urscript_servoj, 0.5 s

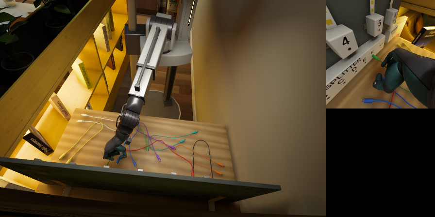R joints 19 80 140 -22 -49 88, 739 -274 95, 45 18 -87, 7 -98 -17, 8, tips 17 29 104, 18 67 105, 6 36 86, -8 31 78, -18 32 70. Torso joints 705. Base. Camera 1011 -161 899, -57 15 -81, 12 99 9
servoj([0.3352, 1.4035, 0.140, -0.3917, -0.8567, 1.5377])
rq_move(234)
set_thumb([0.017, 0.029, 0.104])
set_index([0.018, 0.067, 0.105])
set_middle([0.006, 0.036, 0.086])
set_ring([-0.008, 0.031, 0.078])
set_little([-0.018, 0.032, 0.070])
set_torso([0.705])
set_base([0.000, 0.000, 0.0000])

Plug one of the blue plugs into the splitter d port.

servoj([0.2745, 1.3055, 0.080, -0.4704, -0.6163, 1.4013])
rq_move(235)
set_thumb([0.018, 0.028, 0.104])
set_little([-0.018, 0.033, 0.071])
set_base([0.000, 0.000, 0.0001])
